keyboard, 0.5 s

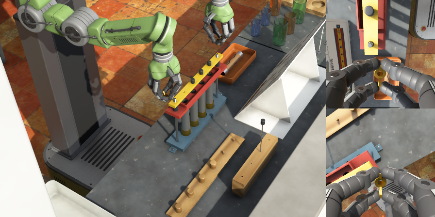R -61 1174 1231, -1 100 0, -90 -1 -43, 0, tips 18 -8 146, 18 8 146, -18 7 146, -18 -8 146. L 124 1172 1498, -1 100 1, -81 -1 59, 0, tips 18 7 146, 18 -8 146, -18 -8 146, -18 7 146. Base. Camera 2147, -4 71 70, 100 6 0

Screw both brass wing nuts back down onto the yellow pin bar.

R> d25 f5 w12 q6 L> a4 f5 s34 q23
